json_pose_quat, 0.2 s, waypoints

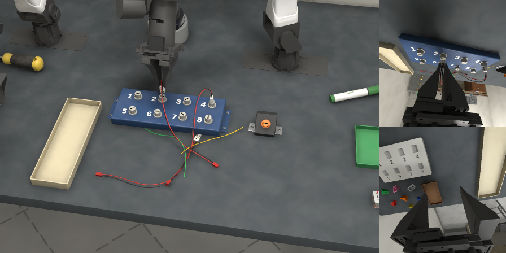R 396 -295 116, -1 0 -100, 1 100 0, 75. L 241 43 62, 50 0 -86, 0 100 0, 10. Camera 1236 325 1000, -67 -15 -72, -19 98 -3
{"right": {"position": [0.396, -0.295, 0.116], "rotation": [0.006, -0.006, -1.000, 0.002], "gripper": 0.075}, "left": {"position": [0.241, 0.043, 0.062], "rotation": [0.262, -0.001, 0.965, -0.002], "gripper": 0.010}}

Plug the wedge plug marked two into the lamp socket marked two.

{"right": {"position": [0.396, -0.294, 0.116]}, "left": {"position": [0.242, 0.043, 0.061], "rotation": [0.265, -0.002, 0.964, 0.000], "gripper": 0.000}}
